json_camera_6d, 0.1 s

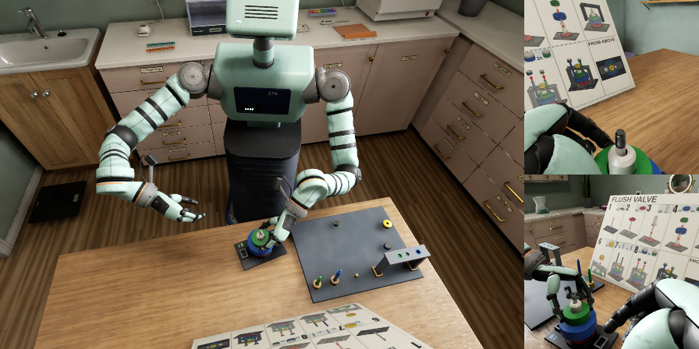R -165 88 713, 61 12 78, 56 64 -53, 18, tips 12 18 104, 13 60 105, 5 37 63. L -2 177 764, -66 44 60, 6 -78 63, 29, tips 13 -10 104, 13 -65 105, 5 -38 52. Base. Camera 772, 1 -64 -77
{"right": {"position": [-0.165, 0.088, 0.713], "rotation": [0.563, -0.761, -0.321, 0.557, 0.637, -0.533], "gripper": 0.018, "thumb": [0.012, 0.018, 0.104], "index": [0.013, 0.060, 0.105], "middle": [0.005, 0.037, 0.063]}, "left": {"position": [-0.002, 0.177, 0.764], "rotation": [-0.745, -0.454, -0.489, 0.059, -0.775, 0.629], "gripper": 0.029, "thumb": [0.013, -0.010, 0.104], "index": [0.013, -0.065, 0.105], "middle": [0.005, -0.038, 0.052]}, "base": [0.000, 0.000, 0.000]}

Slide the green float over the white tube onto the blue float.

{"right": {"position": [-0.165, 0.088, 0.713], "rotation": [0.563, -0.761, -0.321, 0.557, 0.637, -0.533], "gripper": 0.018, "thumb": [0.012, 0.018, 0.104], "index": [0.013, 0.061, 0.105], "middle": [0.005, 0.037, 0.062]}, "left": {"position": [-0.002, 0.177, 0.764], "rotation": [-0.745, -0.453, -0.489, 0.058, -0.775, 0.629], "gripper": 0.014, "thumb": [0.014, -0.015, 0.104], "index": [0.014, -0.059, 0.104], "middle": [0.005, -0.038, 0.052]}, "base": [0.000, 0.000, 0.000]}
